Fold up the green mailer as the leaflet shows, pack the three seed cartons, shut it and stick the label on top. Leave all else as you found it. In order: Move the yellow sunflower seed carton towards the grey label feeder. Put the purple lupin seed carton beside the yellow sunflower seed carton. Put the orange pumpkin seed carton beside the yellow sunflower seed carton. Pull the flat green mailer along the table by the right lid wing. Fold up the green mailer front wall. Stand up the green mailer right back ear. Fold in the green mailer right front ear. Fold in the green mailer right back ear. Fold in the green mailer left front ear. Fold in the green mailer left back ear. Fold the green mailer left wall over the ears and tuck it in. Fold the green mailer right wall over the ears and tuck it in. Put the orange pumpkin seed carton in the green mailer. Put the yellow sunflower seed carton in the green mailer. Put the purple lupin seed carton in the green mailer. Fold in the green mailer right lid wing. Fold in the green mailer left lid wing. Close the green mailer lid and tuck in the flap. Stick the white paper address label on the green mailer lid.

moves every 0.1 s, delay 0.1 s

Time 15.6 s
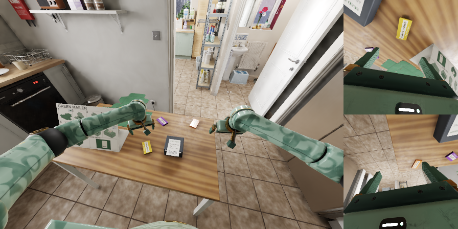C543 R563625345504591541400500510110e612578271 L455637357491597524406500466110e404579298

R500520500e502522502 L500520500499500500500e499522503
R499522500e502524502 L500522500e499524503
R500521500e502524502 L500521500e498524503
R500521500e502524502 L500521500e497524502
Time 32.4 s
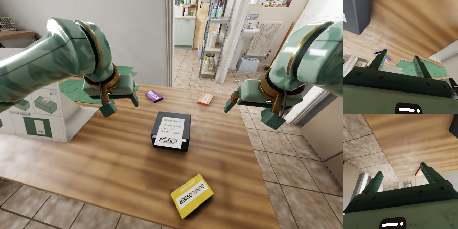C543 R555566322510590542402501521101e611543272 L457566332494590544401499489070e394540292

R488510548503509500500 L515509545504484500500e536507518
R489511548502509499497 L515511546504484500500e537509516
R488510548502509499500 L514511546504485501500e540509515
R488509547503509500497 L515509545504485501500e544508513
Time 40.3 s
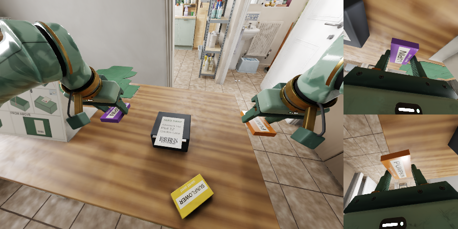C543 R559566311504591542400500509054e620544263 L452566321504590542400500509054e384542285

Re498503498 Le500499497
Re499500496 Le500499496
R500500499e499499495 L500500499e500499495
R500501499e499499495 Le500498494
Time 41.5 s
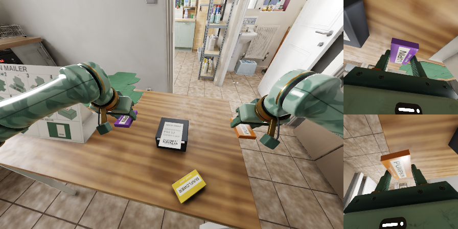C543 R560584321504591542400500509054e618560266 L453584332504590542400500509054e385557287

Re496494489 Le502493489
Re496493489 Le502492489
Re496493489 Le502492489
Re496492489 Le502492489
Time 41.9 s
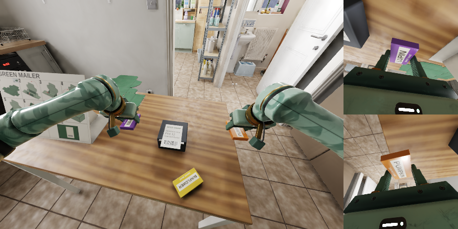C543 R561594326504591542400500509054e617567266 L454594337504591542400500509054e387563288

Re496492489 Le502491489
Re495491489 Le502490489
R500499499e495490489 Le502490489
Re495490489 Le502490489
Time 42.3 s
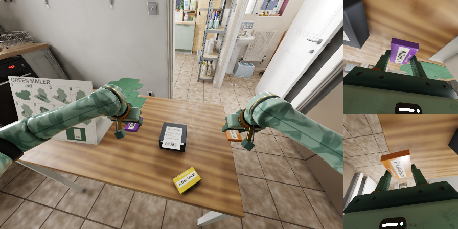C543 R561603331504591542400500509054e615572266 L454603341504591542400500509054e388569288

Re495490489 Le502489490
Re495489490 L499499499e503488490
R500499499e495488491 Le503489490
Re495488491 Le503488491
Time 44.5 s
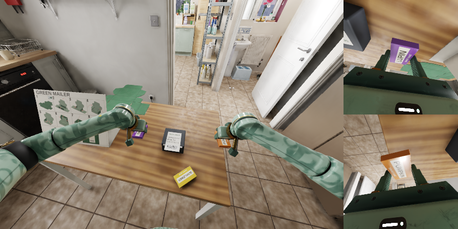C543 R560627337501590543400500503054e612583263 L455626348506590543401500515054e390578286

R480515459503480501500 L500504462502520498500
R480515458502480501500 L500504461502520499500
R479514458502481501500 L500504461501520499500
R480515459503482500500 L500505462501519499500
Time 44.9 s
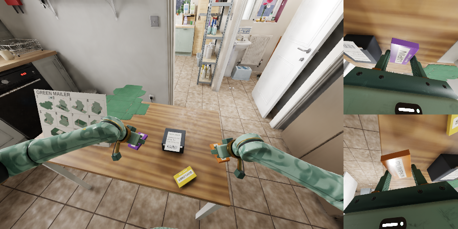C543 R553633321488588545403499476054e617585253 L455627333520589542409501541054e380577276

R483518465502484500500 L500505462501519498500
R487521472501487501500 L501504463501519498500
R492524484501492501500 L510506468501520499500
R498526494 L521508476501520499500
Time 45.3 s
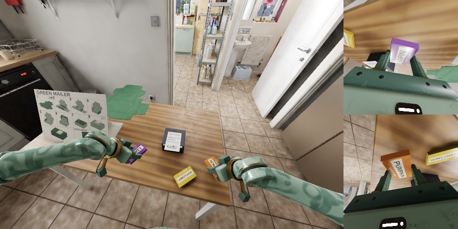C543 R545640306477587544411500454054e620587244 L455629317532588536424502565054e372573266

R500519499 L534510486501519498500
R500511500 L543511494501519498500
R500504500 L548512496502520499500
R501501500500500500516 L547513496502519499500
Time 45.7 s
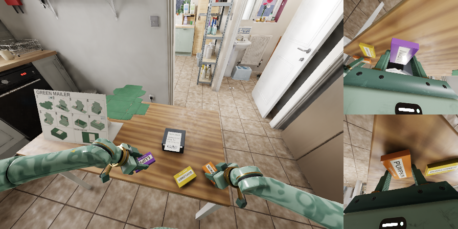C543 R545649305476587544412500452054e618589242 L468634310543586527446501584054e377579269

L541515496501517499500
L532518497501513499500e524513513
L518523498501507499500
L505525499
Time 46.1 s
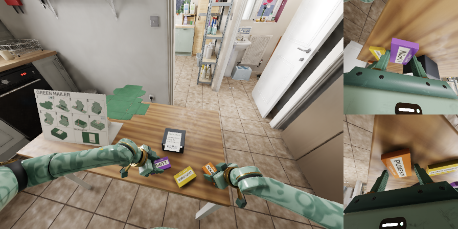C543 R545649305476587544412500452070e618589242 L485641309550585517468500595054e389588277

L499520499500500500500
L499511500
L500505500
L499501500500500500516
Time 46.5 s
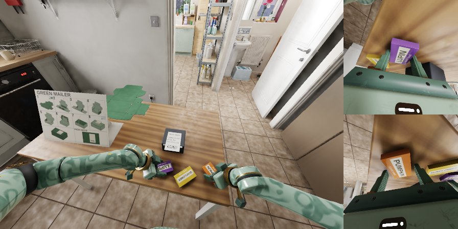C543 R545650305476587544412500452070e618590242 L487649309550585516470500595054e392591276

hold
hold
hold
L500500499
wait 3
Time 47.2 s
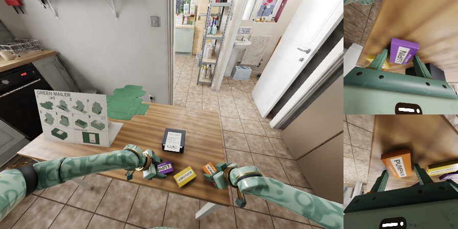C543 R545649305476587544412500452070e618590242 L487650309550585516470500595070e392591276

hold
hold
L500500501
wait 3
R500485500 L500485499
R499472500500500499480 L500472500
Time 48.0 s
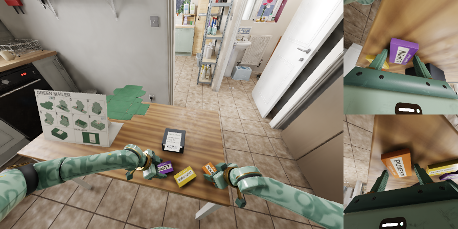C543 R545649305476587544412500452070e618590242 L487650309550585516470500595070e392591276

R499471500501501496500 L500472500503502500500
R499477500503501492500 L501480500507504501500
R499474500505502487500 L501480500511506502500
R501470500506503483500e485508522 L500475500514507502500
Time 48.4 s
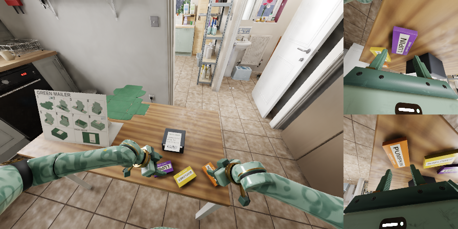C543 R545638305484587547412509453050e617589246 L487639309550584520474493596070e390587278

R507471501507503482500 L499473501515508502500
R514476502507503481500 L499474503516509502500
R524485502506503481500 L497480509516508502500
R532491502506503481500 L493484516516508502500
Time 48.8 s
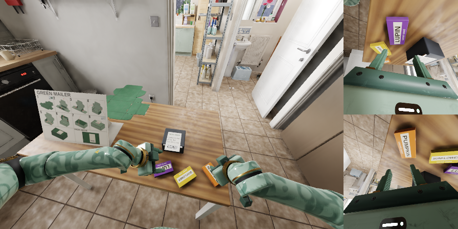C543 R549627305508583555416535459050e613591252 L487628310551580533486470594070e387585278

R535494502506503481500 L490487520515508503500
R535493503507503481500 L489488522515509503500
R535493503507503481500 L490489523516509502500
R535493502507503482500e507495494 L490490523516508502500
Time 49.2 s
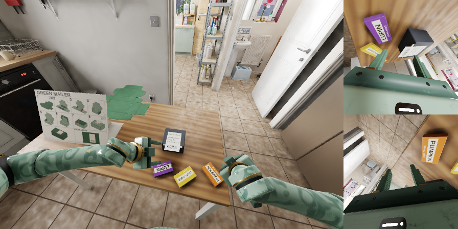C543 R563624307531572562427560467050e615590249 L482623318552573543499450586070e383580277

R535493502506503482500e508494494 L491491518513506502500
R534492502506503481500e507494493 L493493513509505501500
R534492502507503481500e507494493
R533492501507503482500e507493493 L499499501502501500500
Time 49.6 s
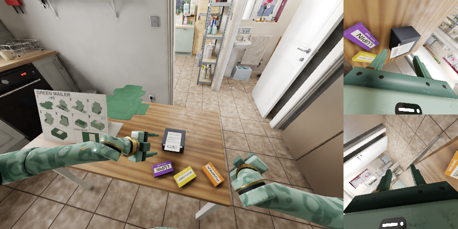C543 R578621308551554566445580476050e618587247 L479620326555567550507436577070e380578275

R533491501506503482500e508493493 L500500500
R533491501506503481500e507492494
R533491502507503481500
R533491502507503482500
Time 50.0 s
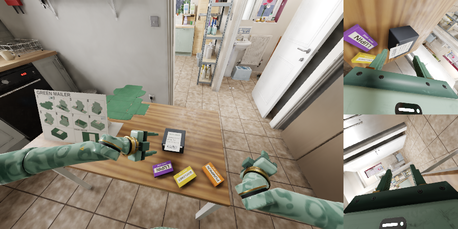C543 R592617309566532568468594487050e622584244 L479619326555566551507435576070e380578275

R532491501507503482500
R530491500506503483500
R525492500505502485500
R519494500504502489500
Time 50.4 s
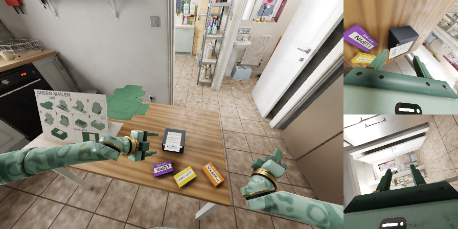C543 R604614309573510567490599496050e624581242 L479620326555566551507435576070e380578275

R510497500502501494500
R503499500
hold
hold
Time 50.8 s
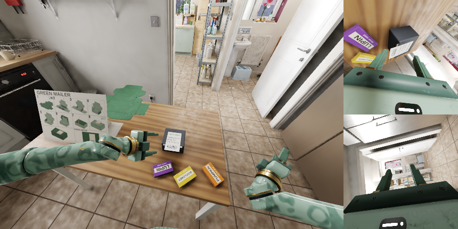C543 R609613310575500566500600500050e625580241 L479620326555566551507435576070e380578275

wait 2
B499499501
B498496505
B496491511
B493485516
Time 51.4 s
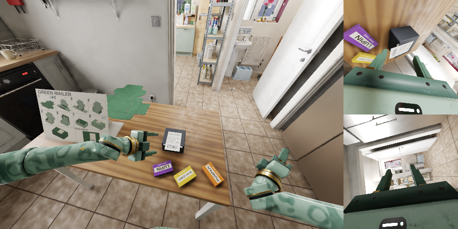C543 R609613310575500566500600500050e625580241 L479620326555566551507435576070e380578276

B490479522
B489475527
B487471532
B485467536
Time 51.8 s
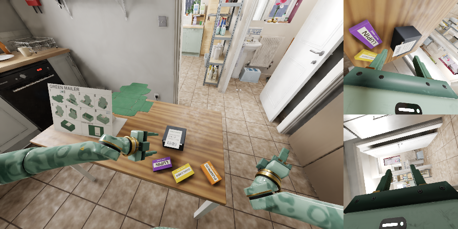C543 R609613310575500566500600500050e624580241 L479619326555566551507435576070e380578278

B483463540
B482460544
B481456547
B481454549
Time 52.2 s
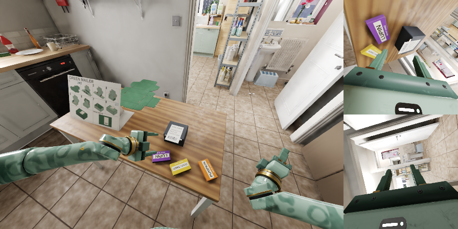C543 R609613310575500566500600500050e623580240 L479620326555566551507435576070e379578279

B480453551
B479451553
B479451553
B479450554
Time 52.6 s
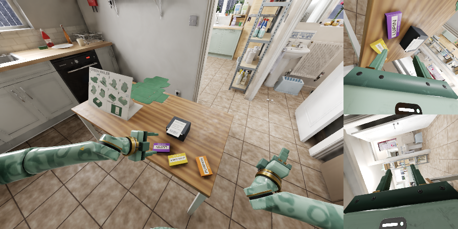C543 R609613310575500566500600500050e625580241 L479620326555566551507435576070e380578275

B479451553
B479451552
B480454550
B480455548
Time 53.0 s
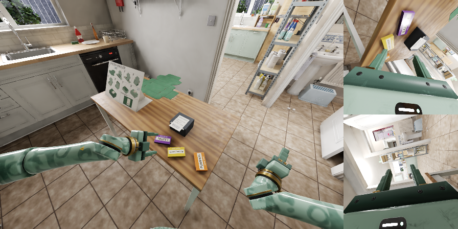C543 R609613310575500566500600500050e623580241 L479619326555566551507435576070e379578279

B481458545
B483462541
B485466538
B487470533
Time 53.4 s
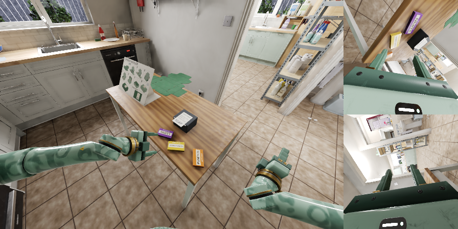C543 R609613310575500566500600500050e623580241 L479619326555566551507435576070e379578278

B488474529
B490478523
B492483518
B495489512
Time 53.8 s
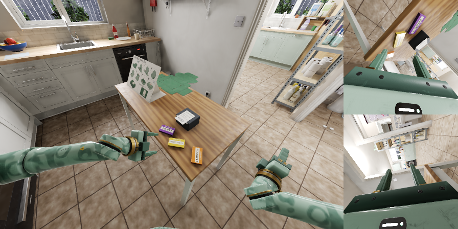C543 R609613310575500566500600500050e624580241 L479619326555566551507435576070e380578277

B497494507
R499499500
B500496503
B501491505
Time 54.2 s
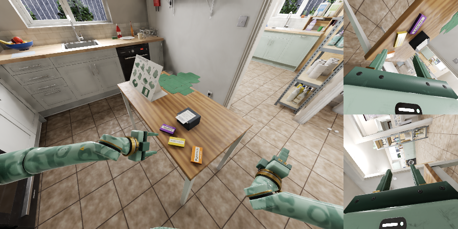C543 R609612310575500566500600500050e625580241 L479620326555566551507435576070e381578275

B502485509
B503481512
B503476515
B503472518
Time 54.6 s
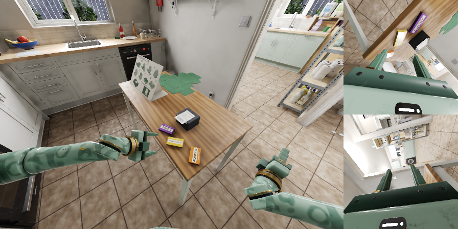C543 R609613310575500566500600500050e624580241 L479620326555566551507435576070e379578276

B504467521
B505463523
B506459526
B506455529
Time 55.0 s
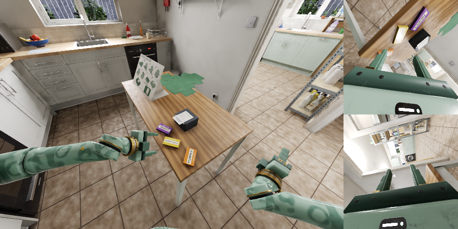C543 R609613310575500566500600500050e623580240 L479620326555566551507435576070e379578276

B506451531
B507447533
B508445535
B509442537
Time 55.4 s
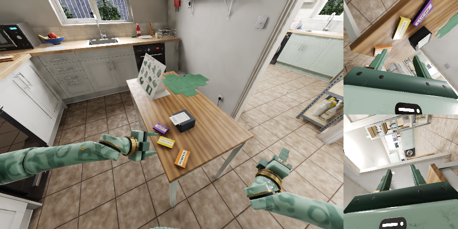C543 R609613310575500566500600500050e624580242 L479619326555566551507435576070e380578275

B509439538
B509437539
B509436541
B510435542
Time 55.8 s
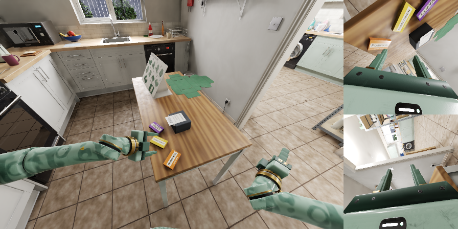C543 R609613310575500566500600500050e621580240 L479619326555566551507435576070e378578277

B510432543
B510431543
B510430544
B510431544
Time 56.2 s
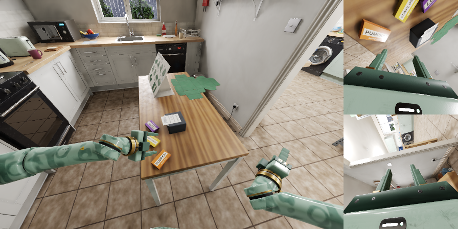C543 R609613310575500566500600500050e624580242 L479619326555566551507435576070e380578276

B511430544
B511431544
B510431543
B510433542
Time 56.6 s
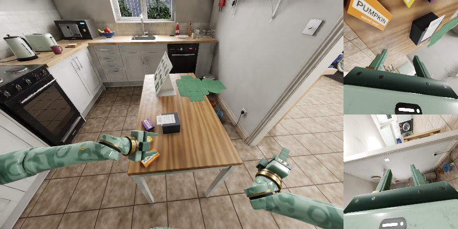C543 R609613310575500566500600500050e624580241 L479620326555566551507435576070e380578275

B510435541
B509438540
B508440539
B508441538
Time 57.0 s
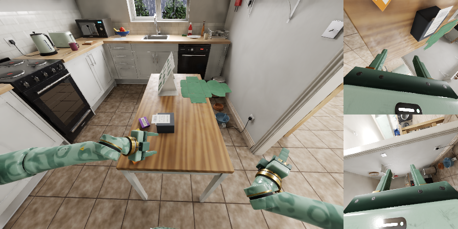C543 R609613310575500566500600500050e622580239 L479620326555566551507435576070e378578277

B508444535
B508447533
B507450531
B506455529
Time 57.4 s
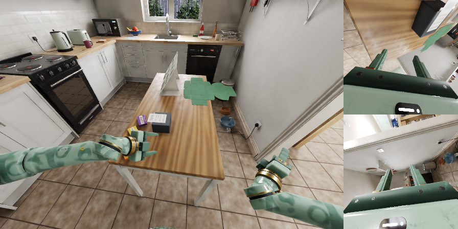C543 R609613310575500566500600500050e622580240 L479620326555566551507435576070e378578276

B506458527
B505462524
B504466521
B503470519
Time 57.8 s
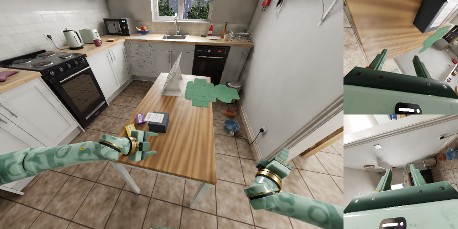C543 R609613310575500566500600500050e624580241 L479620326555566551507435576070e380578275

B503475516
B503480512
B502485509
B501490506
